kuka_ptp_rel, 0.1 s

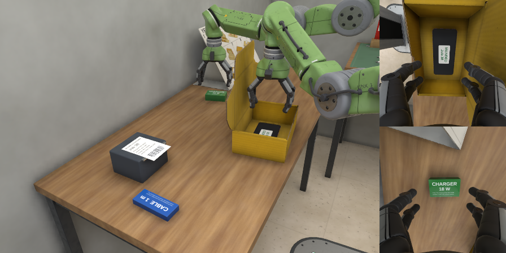R joints 11 34 33 30 140 119 -64, 643 -308 81, 0 0 -100, -98 -22 0, 103, tips 18 -59 146, 18 59 147, -18 60 147, -18 -59 147. L joints -46 -14 65 66 111 159 -20, 359 -95 117, 0 0 -100, 100 6 0, 83, tips 18 50 147, 18 -50 147, -18 -50 147, -18 50 147. Torso joints 680. Base. Camera 169 749 512, 43 -76 -48, -88 -47 -5

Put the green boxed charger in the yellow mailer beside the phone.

R: PTP_REL {A1 0.14, A2 -0.13, A3 -0.81, A4 -1.76, A5 1.95, A6 -4.24, A7 2.67}
R: GRIP(102.8)
L: PTP_REL {A1 0.00, A2 0.39, A3 -1.36, A4 0.73, A5 0.64, A6 -0.71, A7 0.64}
L: GRIP(83.9)
SET_torso({t1 4.1})
